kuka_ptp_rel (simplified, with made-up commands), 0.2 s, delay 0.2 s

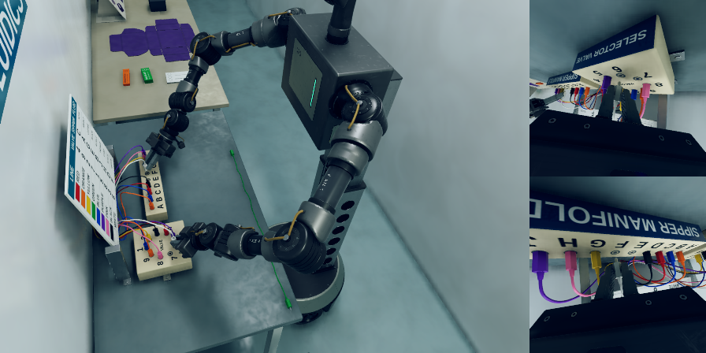R joints 61 36 -105 83 -2 -22 83, 649 -184 89, 66 38 -65, -50 86 0, 14. L joints 59 43 -103 89 -4 -11 72, 593 191 90, 54 -54 -65, 71 71 0, 14. Torso joints 922. Base. Camera 596 909 1155, -26 -63 -73, -95 30 8

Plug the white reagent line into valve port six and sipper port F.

R: PTP_REL {A1 -0.77, A2 -0.51, A3 0.00, A4 -1.28, A5 0.69, A6 0.62, A7 -0.45}
R: GRIP(0.3)
L: PTP_REL {A1 -0.72, A2 -0.53, A3 0.03, A4 -1.19, A5 0.55, A6 0.53, A7 -0.41}
L: GRIP(0.3)
